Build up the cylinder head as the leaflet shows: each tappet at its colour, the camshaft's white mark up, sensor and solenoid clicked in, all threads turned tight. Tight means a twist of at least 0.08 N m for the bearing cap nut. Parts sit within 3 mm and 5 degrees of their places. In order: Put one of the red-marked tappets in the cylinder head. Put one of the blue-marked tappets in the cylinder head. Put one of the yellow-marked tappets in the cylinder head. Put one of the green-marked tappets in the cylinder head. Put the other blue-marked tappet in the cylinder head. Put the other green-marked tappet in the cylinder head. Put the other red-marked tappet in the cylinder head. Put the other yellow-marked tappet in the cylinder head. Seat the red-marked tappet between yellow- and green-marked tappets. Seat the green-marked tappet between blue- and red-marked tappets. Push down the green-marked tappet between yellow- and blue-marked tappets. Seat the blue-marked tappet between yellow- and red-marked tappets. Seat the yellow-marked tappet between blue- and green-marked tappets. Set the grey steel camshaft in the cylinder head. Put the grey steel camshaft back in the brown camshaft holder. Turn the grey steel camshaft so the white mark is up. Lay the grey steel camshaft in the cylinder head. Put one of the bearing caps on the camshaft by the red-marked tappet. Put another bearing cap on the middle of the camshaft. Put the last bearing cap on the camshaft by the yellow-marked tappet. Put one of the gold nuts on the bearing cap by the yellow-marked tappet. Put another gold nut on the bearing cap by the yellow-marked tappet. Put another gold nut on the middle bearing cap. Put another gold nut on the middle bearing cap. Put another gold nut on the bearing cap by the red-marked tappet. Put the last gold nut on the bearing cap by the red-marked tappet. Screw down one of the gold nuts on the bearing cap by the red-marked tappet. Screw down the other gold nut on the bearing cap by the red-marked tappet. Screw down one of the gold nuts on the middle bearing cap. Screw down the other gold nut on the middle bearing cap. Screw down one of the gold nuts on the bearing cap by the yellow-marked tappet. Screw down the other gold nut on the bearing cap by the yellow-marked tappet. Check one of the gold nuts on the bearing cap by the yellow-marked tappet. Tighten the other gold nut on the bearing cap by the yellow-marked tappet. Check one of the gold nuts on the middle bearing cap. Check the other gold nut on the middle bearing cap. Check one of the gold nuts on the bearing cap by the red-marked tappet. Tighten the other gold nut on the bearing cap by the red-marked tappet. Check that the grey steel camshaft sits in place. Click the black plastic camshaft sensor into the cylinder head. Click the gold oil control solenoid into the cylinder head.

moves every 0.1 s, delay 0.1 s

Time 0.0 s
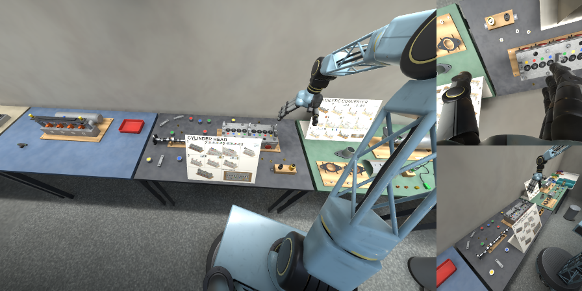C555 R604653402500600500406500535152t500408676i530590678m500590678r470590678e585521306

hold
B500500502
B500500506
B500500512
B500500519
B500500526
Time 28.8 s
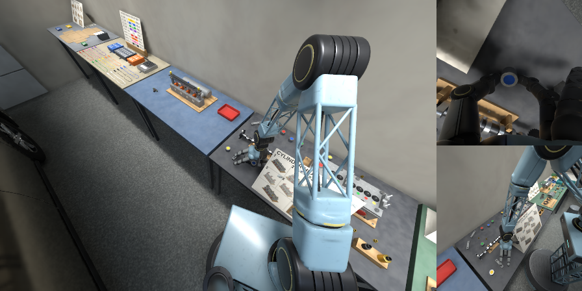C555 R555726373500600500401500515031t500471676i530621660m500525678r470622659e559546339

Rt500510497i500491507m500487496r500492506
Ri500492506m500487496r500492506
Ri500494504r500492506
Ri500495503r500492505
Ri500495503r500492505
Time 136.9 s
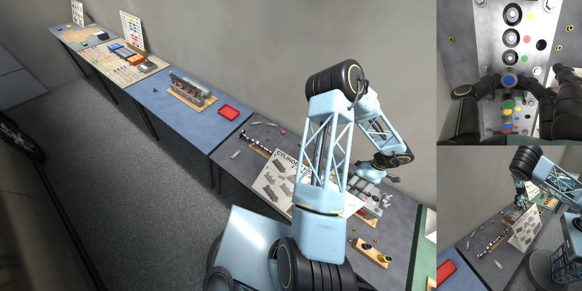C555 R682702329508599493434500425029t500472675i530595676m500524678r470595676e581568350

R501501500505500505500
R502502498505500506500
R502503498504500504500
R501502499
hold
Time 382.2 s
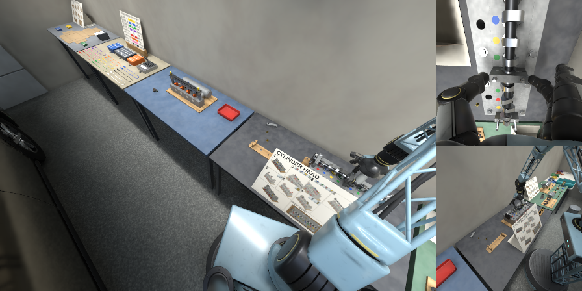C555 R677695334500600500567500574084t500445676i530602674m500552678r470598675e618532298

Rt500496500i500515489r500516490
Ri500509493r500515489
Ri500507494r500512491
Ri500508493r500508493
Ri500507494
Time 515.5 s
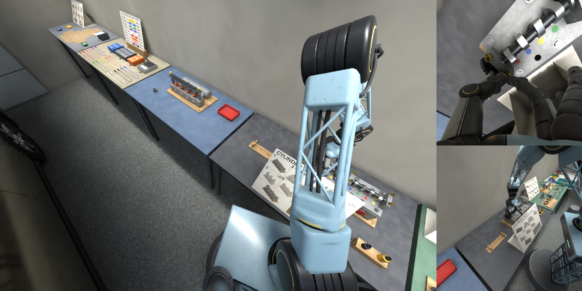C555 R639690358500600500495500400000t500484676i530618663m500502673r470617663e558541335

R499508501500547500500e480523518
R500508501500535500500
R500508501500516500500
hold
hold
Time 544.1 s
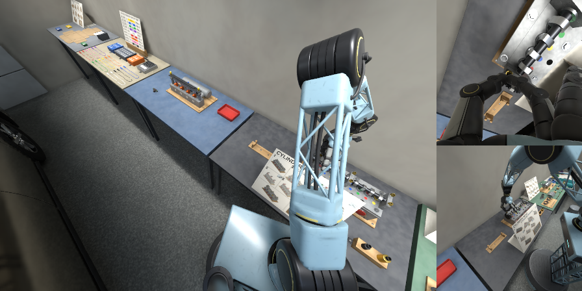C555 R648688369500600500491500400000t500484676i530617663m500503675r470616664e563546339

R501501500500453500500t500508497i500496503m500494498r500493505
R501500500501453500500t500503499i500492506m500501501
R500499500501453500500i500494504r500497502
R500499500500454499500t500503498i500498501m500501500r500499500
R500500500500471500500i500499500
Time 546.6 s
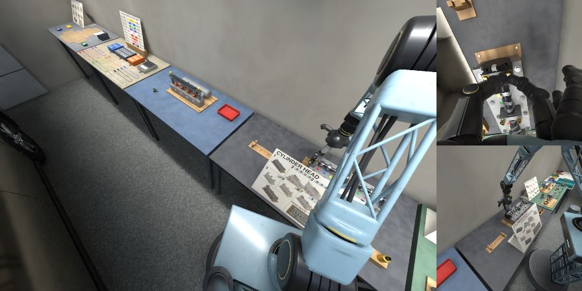C555 R648688370500600500578500563000t500485676i530610667m500505677r470610668e590532319

R499500500500448500500
R499500500500448500500
R500500500499448500500e517499488
R500500500499449500500
R499500500500449500500
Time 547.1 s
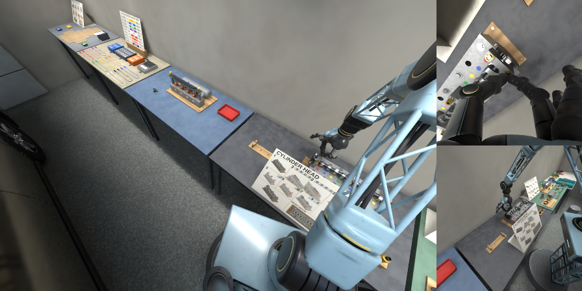C555 R648688370500600500489500599000t500485676i530610667m500505677r470610668e601530311

R500500499500448500500
R500500499500448500500
R500501499500449501500
R500501499500449501500
R500500499500448500500
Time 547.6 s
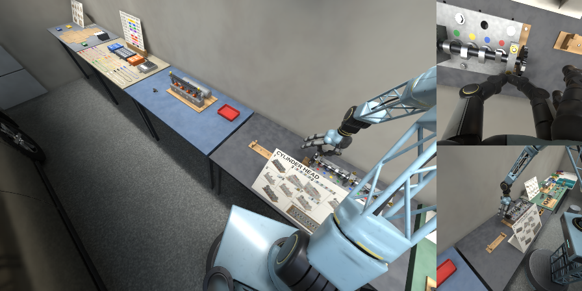C555 R648688369500600500411500546000t500485676i530610667m500505677r470610668e612531303

R500500499500448500500
R500500500500449500500
R501501500500450500500e518505487
R500501499500451500500
R499500499500451500500
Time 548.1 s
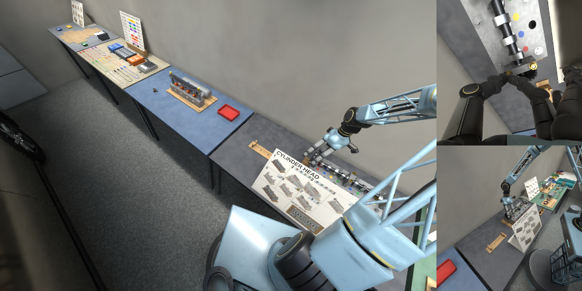C555 R648688369500600500412500452000t500485676i530610667m500505677r470610668e623533295

R501500499500457500500
R501501499500476500500
R500502500500493500500
R499504501
R500506500
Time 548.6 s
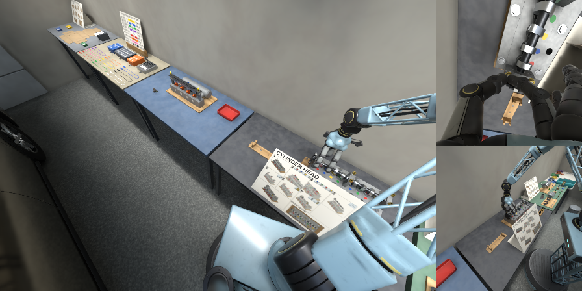C555 R648689369500600500455500411000t500485676i530610667m500505676r470610668e630536290

R500509500
R500511500
hold
Rt500509496i500501500m500490497r500502499
Rt500520491i500500501m500475488r500500501
Rt500529485i500495503m500463477r500495504
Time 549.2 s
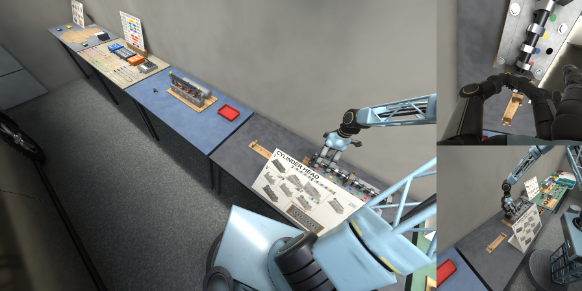C555 R648689369500600500454500411000t500486675i530611667m500504674r470610668e631537291

R501509501500507500500i500492505r500492505
R500509501500525501500i500492505r500494503
R500509501500543501500i500492505r500495503
R500509502500550500500i500492504r500494503
R500508502500551500500i500495502r500494503
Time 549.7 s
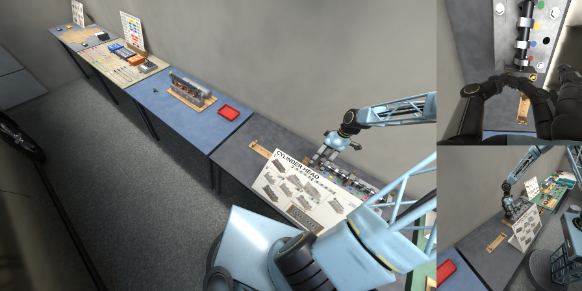C555 R648690369500600500427500431000t500487675i530602673m500504674r470603672e627535294

R500508502500552500500i500496501
R501508502500553500500i500498501r500496502
R500508501500553500500i500498501r500496501
R500508501500553500500r500497501
R500508501500553501500e479501521
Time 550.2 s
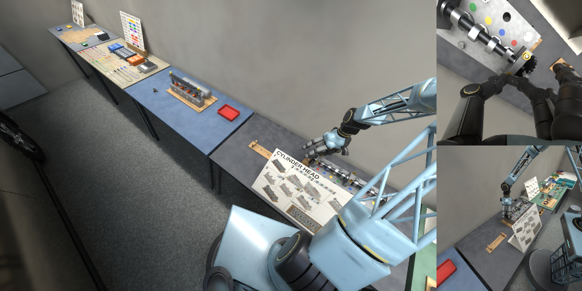C555 R648690370500600500402500521000t500487675i530595676m500503673r470596676e616532302

R500508501500553501500
R500508501500553500500
R500508501500553500500
R500508501500553500500
R500508501500553500500
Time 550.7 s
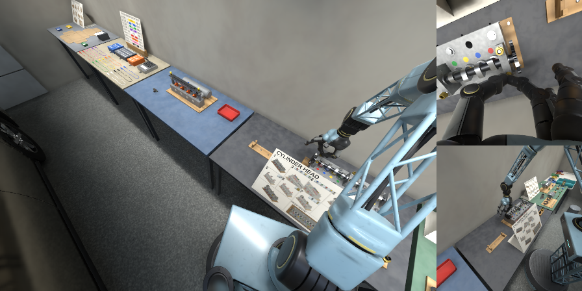C555 R648690370500600500464500593000t500487675i530595676m500503673r470595676e604531310

R500508501500553500500
R500508501500553500500
R500508501500553500500
R500508501500553500500
R500508501500553500500
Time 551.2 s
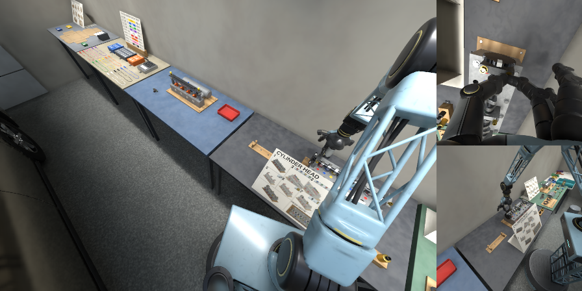C555 R648690370500600500558500582000t500487675i530595676m500503673r470595676e593533318

R500508500500553500500e478510521
R500508501500552500500e478511521
R500508501500551500500e479512519
R500508501500551500500
R499508501500551500500
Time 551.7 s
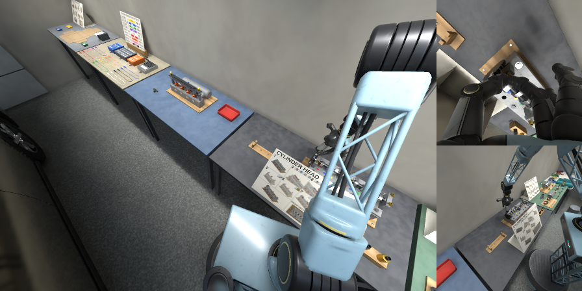C555 R649690369500600500600500498000t500487675i530595676m500503673r470595676e582536327

R499508501500551500500
R499508501500550500500
R499508501499549500500
R499508501499548500500
R499508501500548500500
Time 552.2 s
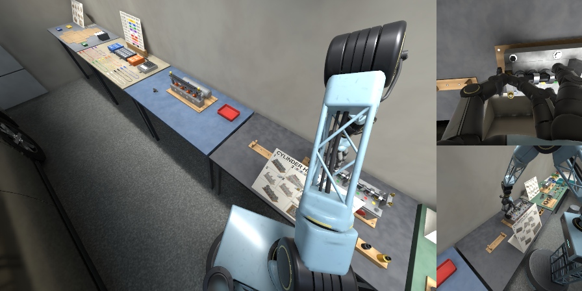C555 R648690369500600500558500418000t500487675i530595676m500503673r470595676e571542335

R499508501500548500500e480519518
R499508501500548500500e480521519
R499508501499547500500e482521517
R499508501499545500500e484521515
R499508500500544500500e485520514
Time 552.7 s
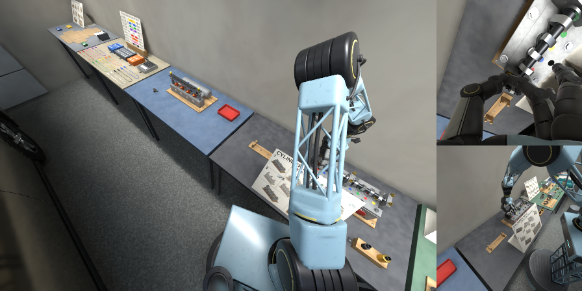C555 R648690369500600500473500404000t500487675i530595676m500503673r470595676e561550342

R499508500500532500500t500527485e490516511
R499508500500514500500t500524488i500501500m500469483r500501500e496510507
R500508500t500520490i500503499m500473487r500503499e500506504
Rt500517492i500505498m500478490r500505498
Rt500514494i500506497m500483494r500506497
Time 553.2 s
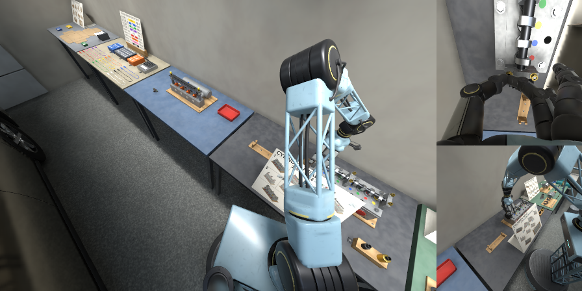C555 R648690369500600501434501425000t500487675i530596676m500503673r470596676e556554345

R500499500t500510496i500508496m500489497r500508496
R500488500t500507498i500509495m500494500r500509495
R503485496499488500500t500506498i500509494m500495499r500509494
R509489492500470500500t500507497i500507495m500493498r500507495
R513497490500460500500t500508497i500505496m500492497r500505496
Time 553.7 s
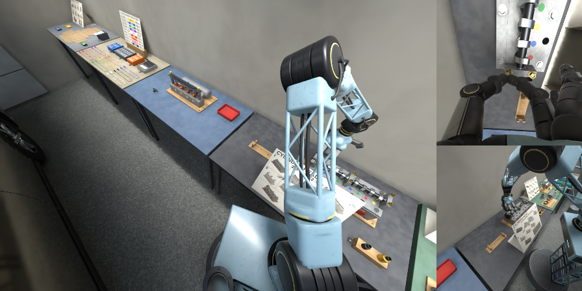C555 R648686368500600500440500420000t500485676i530607670m500504676r470607670e556551343

R512500490500457500500t500509496i500503498m500491496r500503498
R507499493500467500500t500510496m500490496
R503499497500485500500t500511496m500489495
Ri500496503r500496503
R499501501500500500500t500504498i500492505m500499500r500492505
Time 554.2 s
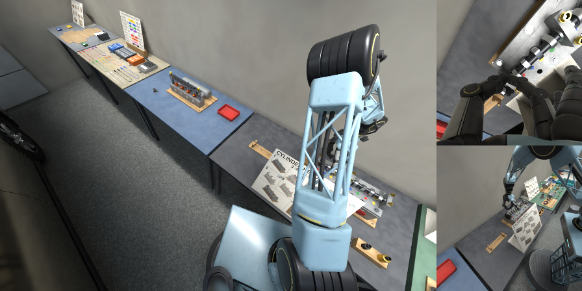C555 R653685365500600500496500400000t500485676i530613666m500503676r470613666e566544337

Rt500502498i500492505m500501500r500492505
Ri500497502r500497502
R501500499500497500500i500501499r500501499
R502500498500490500500i500503498m500499500r500503498
R503500497500485500500i500503498r500504498
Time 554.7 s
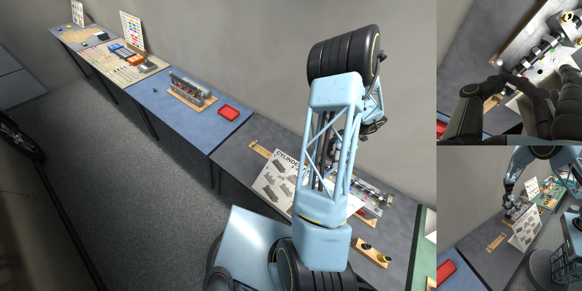C555 R653685364500600500498500400000t500485676i530606671m500505676r470606670e566544337

R504500497500483500500i500503498
R504500497500482500500
R504500497500483500500
R503500497500483500500
R503500497500483500500
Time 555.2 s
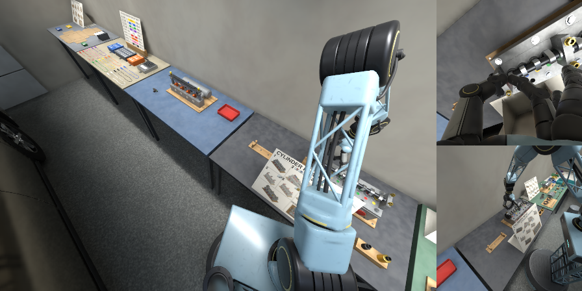C555 R655685363500600500529500404000t500485675i530610668m500506677r470610668e571541334

R504500496500478500500
R506500494500467500500
R508500493500458500500
R508499493500455500500t500503499m500498499r500500499
R507500493500454500500
